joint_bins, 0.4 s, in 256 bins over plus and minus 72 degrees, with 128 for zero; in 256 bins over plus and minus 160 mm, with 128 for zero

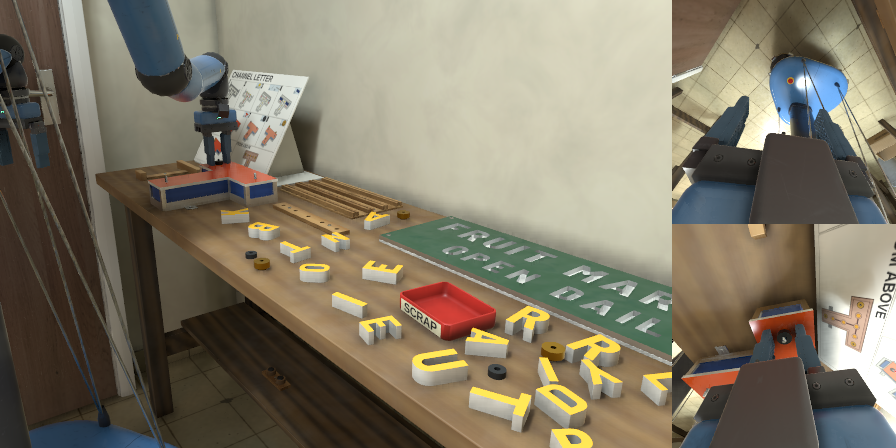R joints -21 28 66 0 -94 -40, 570 -32 62, 0 0 -100, 87 -50 0, 32. L joints 6 -33 139 0 -106 -1, 229 231 106, 0 -1 -100, 10 -99 1, 92. Torso joints 743. Base. Camera -595 -892 360, 86 40 -32, 41 -91 -1

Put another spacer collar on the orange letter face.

128 127 133 128 124 128 88 128 128 128 128 128 128 250 128 128 128 128
